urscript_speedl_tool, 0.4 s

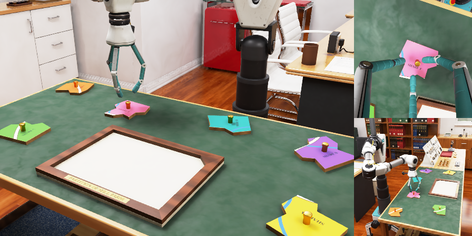R -164 404 1097, 0 100 1, 71 0 -70, 45, tips 0 -26 200, 26 15 200, -26 15 200. Base. Camera 471, 0 41 91, 100 0 0

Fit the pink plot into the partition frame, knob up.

speedl(in_tool([0.001, 0.008, 0.005, 0.00, 0.00, 0.00]), a=5)
rq_move(219)
set_thumb([0.000, 0.014, -0.002])
set_index([-0.013, -0.010, -0.002])
set_middle([0.013, -0.010, -0.002])
set_base([0.000, 0.000, 0.000])
